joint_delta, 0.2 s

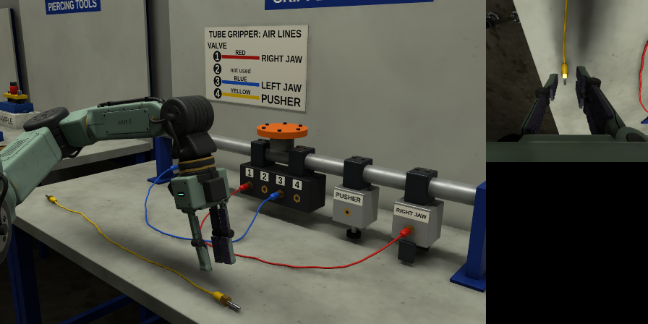R joints -47 99 71 128 -111 -85 9, 557 -173 897, -1 -25 -97, 100 -6 1, 30. Torso joints 580. Base. Camera 45 -712 1263, 71 65 -26, 68 -74 0

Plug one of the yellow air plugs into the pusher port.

R501499502498501500502500 B491502500
